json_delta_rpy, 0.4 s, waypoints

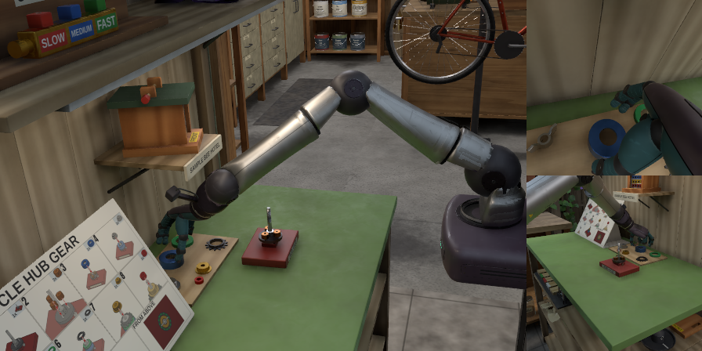R 779 168 52, 30 27 -92, 76 -65 5, 77, tips 15 1 124, 24 93 125, 6 93 125, -10 40 66, -21 39 60. Base. Camera 157 1264 770, 30 -87 -40, -95 -29 -7

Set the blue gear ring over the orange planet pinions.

{"arm": {"position": {"x": 0.0, "y": -0.7, "z": -20.6}, "rotation": {"roll": 0.1, "pitch": -0.2, "yaw": -0.2}, "grip": 0.65, "thumb": {"thumb_x": 0.1, "thumb_y": 8.2, "thumb_z": 0.0}, "index": {"index_x": 0.0, "index_y": -9.0, "index_z": 0.0}, "middle": {"middle_x": 0.0, "middle_y": -7.4, "middle_z": 0.0}, "ring": {"ring_x": 0.0, "ring_y": 0.1, "ring_z": -0.2}, "little": {"little_x": 0.5, "little_y": 0.1, "little_z": -1.2}}, "base": {"forward": 0.2, "left": 0.2, "turn_left": 0.0}}
